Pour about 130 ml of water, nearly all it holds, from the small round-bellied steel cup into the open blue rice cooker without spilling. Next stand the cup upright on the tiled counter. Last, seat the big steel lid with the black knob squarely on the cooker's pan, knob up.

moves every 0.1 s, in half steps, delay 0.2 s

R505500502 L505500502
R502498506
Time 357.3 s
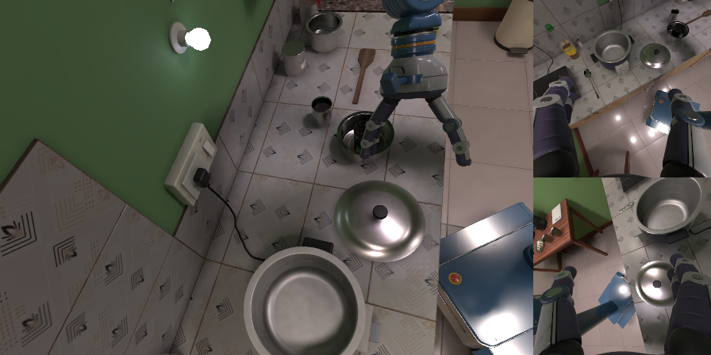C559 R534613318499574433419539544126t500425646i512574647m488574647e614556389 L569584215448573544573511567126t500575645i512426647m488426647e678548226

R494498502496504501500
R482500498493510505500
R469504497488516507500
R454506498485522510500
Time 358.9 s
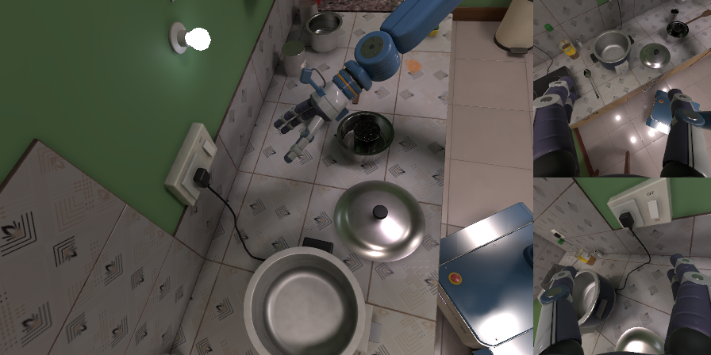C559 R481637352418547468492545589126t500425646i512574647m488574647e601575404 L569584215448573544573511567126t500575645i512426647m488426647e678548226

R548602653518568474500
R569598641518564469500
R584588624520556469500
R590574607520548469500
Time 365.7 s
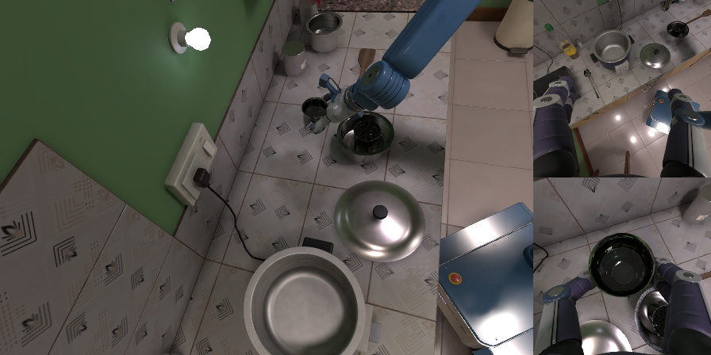C559 R499659379444574536553499585052t500465645i512534647m488535646e596570393 L569584215448573544573511567126t500575645i512426647m488426647e678548226

R489476399500474500500
R489478399500474500500
R490478401498474501500
R489482399498472501500
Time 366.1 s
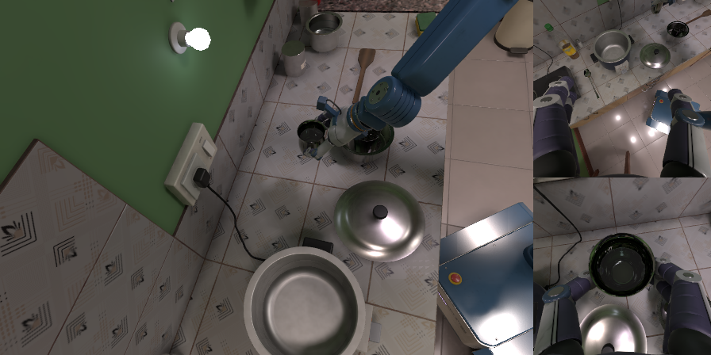C559 R495654357438574525536499593052t500465645i512534647m488535646e596562372 L569584215448573544573511567126t500575645i512426647m488426647e678548226

R489484399498472501500
R489488397498472501500
R489494397498472501500
R486498396498470501500
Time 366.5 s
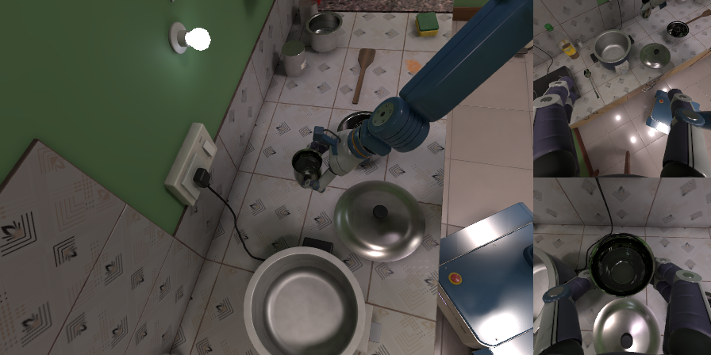C559 R492650334435575513518499598052t500465645i512534647m488535646e597559354 L569584215448573544573511567126t500575645i512426647m488426647e678548226

R487504398500470500500
R486508396502472499500
R488508395506474500500
R490508405508476499500
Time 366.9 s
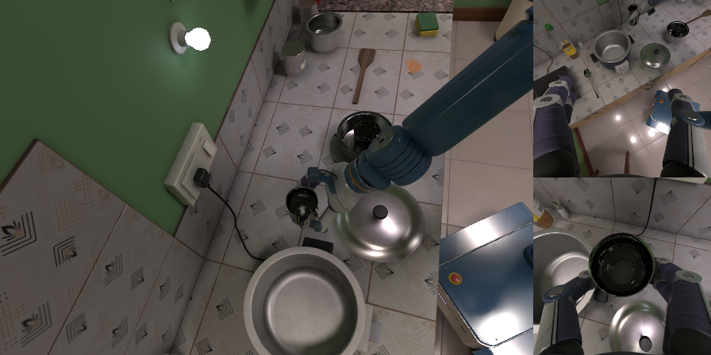C559 R488649311434575499497498600052t500465645i512534647m488535646e596562339 L569584215448573544573511567126t500575645i512426647m488426647e678548226

R492508417510478498500
R496506439510484498500
R500504460508490499500
R502500476504494500500
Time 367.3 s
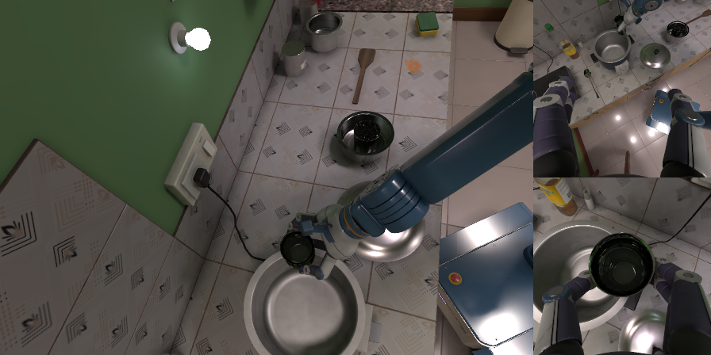C559 R484652290436576494480491597052t500465645i512534647m488535646e593570326 L569584214448573544573511567126t500575645i512426647m488426647e678548226

hold
R506496500
hold
hold
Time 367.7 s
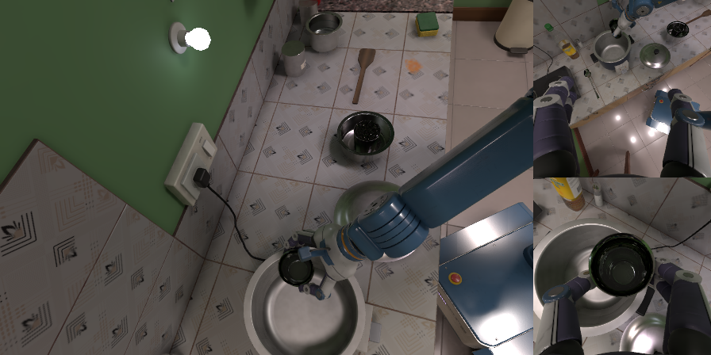C559 R483653284437577494475487596052t500465645i512534647m488535646e592574322 L569584215448573544573511567126t500575645i512426647m488426647e678548226

R503498503509494501500
R500498504520486501500
R498498505526482501500
R497498508529480502500
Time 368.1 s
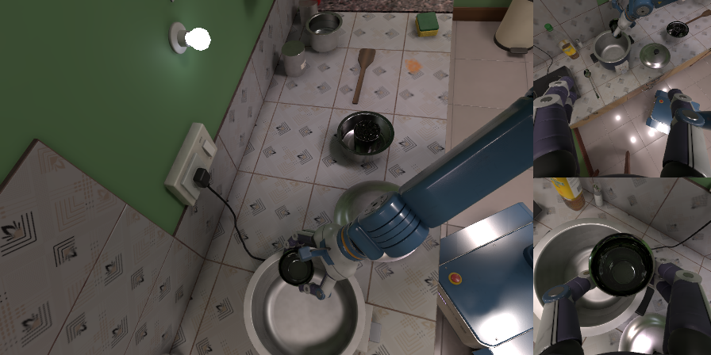C559 R483653284437577494473485595052t500465645i512534647m488535646e592575322 L569584215448573544573511567126t500575645i512426647m488426647e678548226

R497500508527480505500
R497500508527480505500
R498498505527482503500
R498498505527482503500
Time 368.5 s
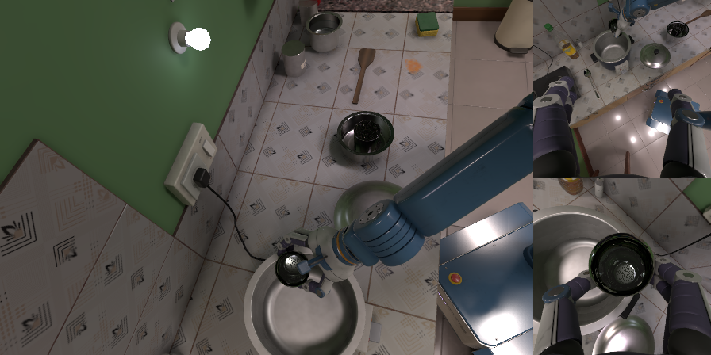C559 R481653285436577501460466585052t500465645i512534647m488535646e591577320 L569584215448573544573511567126t500575645i512426647m488426647e678548226

R500498504523482504500
R500496504521484505500
R500496504520486507500
R500498504520486507500
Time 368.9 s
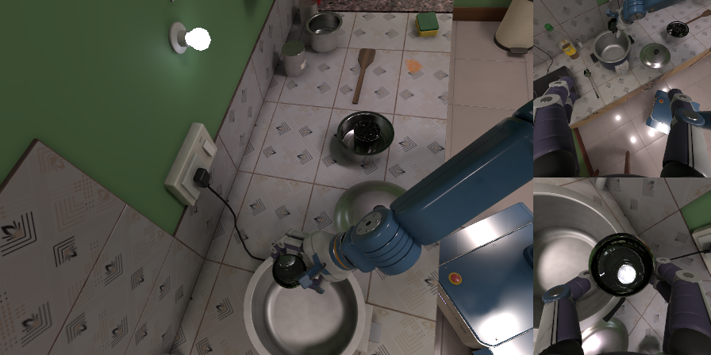C559 R479654286434575507450449570052t500465645i512534647m488535646e590580319 L569584214448573544573511567126t500575645i512426647m488426647e678548226

R501498502520486507500
R501498502520484507500
R499498503520484507500
R499500503520486507500
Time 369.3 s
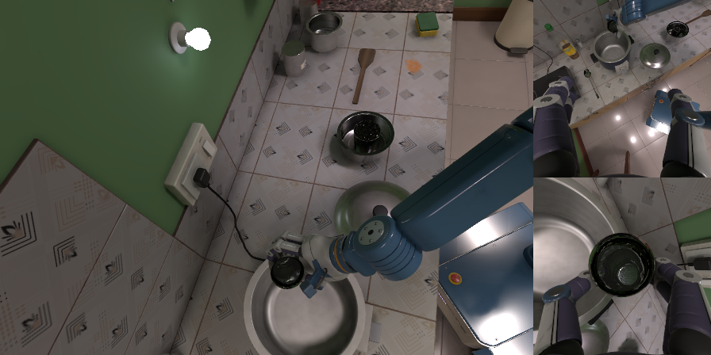C559 R477654286430570511446437556052t500465645i512534647m488535646e589581317 L569584215448573544573511567126t500575645i512426647m488426647e678548226

R501500502519486510500
R500500500519484510500
R500498500519484510500
R502500499519484512500
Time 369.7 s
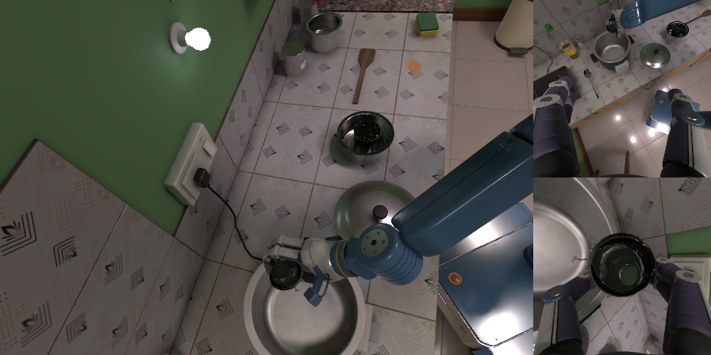C559 R475654286425565513444427539052t500465645i512534647m488535646e589583316 L569584215448573544573511567126t500575645i512426647m488426647e678548226

R502502499518484513500
R502500499518486513500
R503500501518486514500
R503500501518484514500
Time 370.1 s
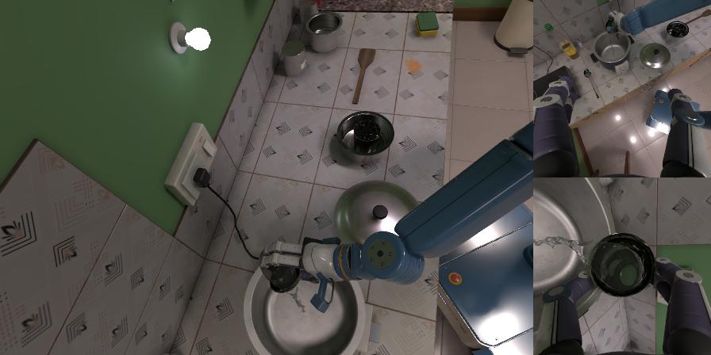C559 R473655286419557512446418521052t500465645i512534647m488535646e589584315 L569584215448573544573511567126t500575645i512426647m488426647e678548226

R502500499516484515500
R502500499516484515500
R504500499516484515500
R504500499516484515500
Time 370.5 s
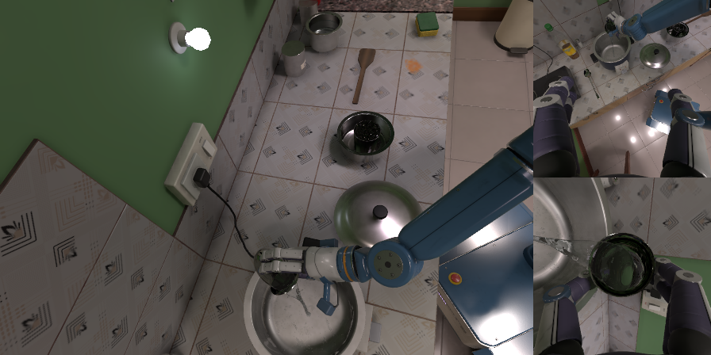C559 R472655285412547509454411504052t500465645i512534647m488535646e589585314 L569584215448573544573511567126t500575645i512426647m488426647e678548226

R504498499516484515500
R504498499515484518500
R503498497516484520500
R502498495516482520500
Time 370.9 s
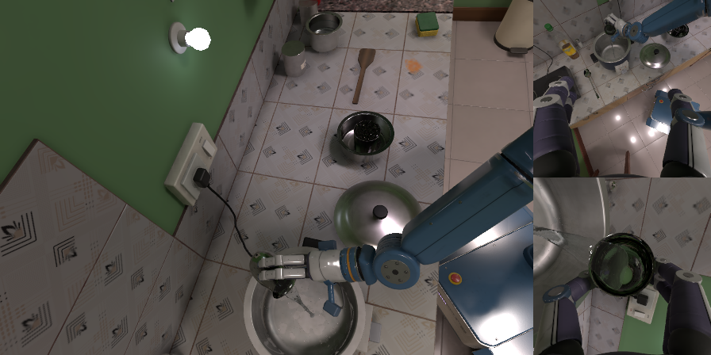C559 R470655283407536503464407488052t500465645i512534647m488535646e588586314 L569584215448573544573511567126t500575645i512426647m488426647e678548226

R504496494517480521500
R504494494516480524500
R505494492516480524500
R505494492516480526500
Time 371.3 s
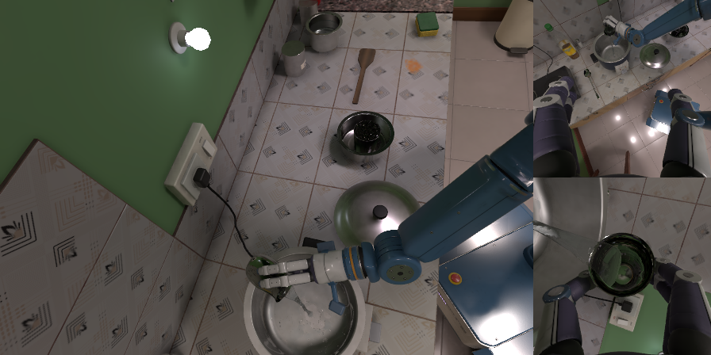C559 R470655281403521494481406472052t500465645i512534647m488535646e586589315 L569584215448573544573511567126t500575645i512426647m488426647e678548226

R505492492514480527500
R507492491514478525500
R508492493510482522500
R507492495509486518500
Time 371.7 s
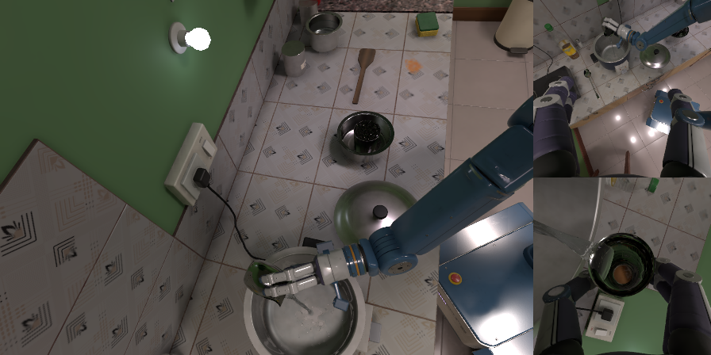C559 R470653278402504480505409460052t500465645i512534647m488535646e583593317 L569584215448573544573511567126t500575645i512426647m488426647e678548226

hold
R504496499501496504500
hold
hold
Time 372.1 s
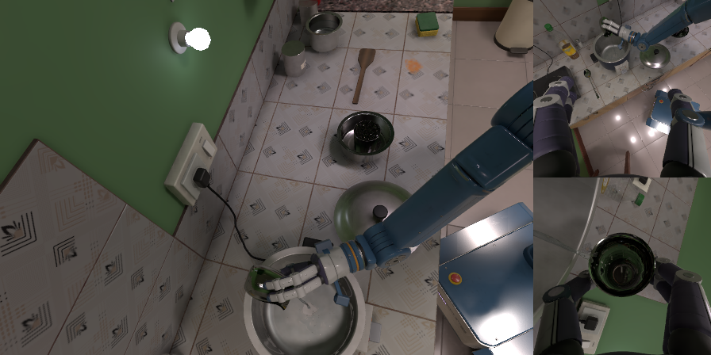C559 R470652277405494470520413455052t500465645i512534647m488535646e580595319 L569584215448573544573511567126t500575645i512426647m488426647e678548226

R504496505495506493500
R504494509492512484500
R504494511488516479500
R506492511487520477500
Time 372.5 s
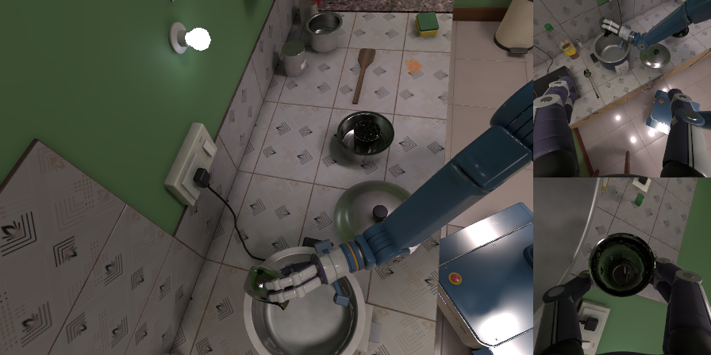C559 R470652277404495471518412456052t500465645i512534647m488535646e580595319 L569584215448573544573511567126t500575645i512426647m488426647e678548226

R505492513484522476500
R506494515482522475500
R508492516482520475500
R509492518483520477500
